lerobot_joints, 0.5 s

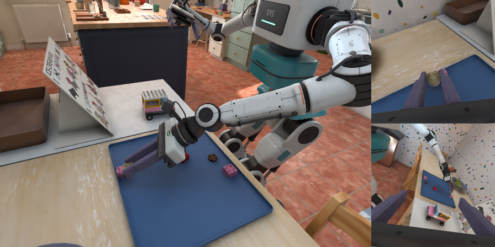R joints 29 53 -4 98 -54 89 -82, 427 -212 1033, 2 95 -31, 91 11 40, 128. L joints 78 58 -104 80 -138 19 55, 690 378 802, 79 -9 -60, -11 -99 0, 30. Torso joints 301. Camera 642 804 1233, -19 -80 -57, -98 20 5
{"right_j1.pos": 28.9, "right_j2.pos": 53.1, "right_j3.pos": -3.7, "right_j4.pos": 98.5, "right_j5.pos": -53.7, "right_j6.pos": 89.5, "right_j7.pos": -82.4, "right_grip.pos": 100, "left_j1.pos": 78.3, "left_j2.pos": 57.6, "left_j3.pos": -103.9, "left_j4.pos": 80.0, "left_j5.pos": -138.1, "left_j6.pos": 19.4, "left_j7.pos": 54.8, "left_grip.pos": 24, "t1.pos": 300.6}

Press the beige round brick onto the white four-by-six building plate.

{"right_j1.pos": 28.7, "right_j2.pos": 53.0, "right_j3.pos": -3.7, "right_j4.pos": 98.5, "right_j5.pos": -53.8, "right_j6.pos": 89.4, "right_j7.pos": -82.5, "right_grip.pos": 100, "left_j1.pos": 76.7, "left_j2.pos": 54.7, "left_j3.pos": -96.2, "left_j4.pos": 96.8, "left_j5.pos": -149.8, "left_j6.pos": 39.0, "left_j7.pos": 67.1, "left_grip.pos": 16, "t1.pos": 301.8}
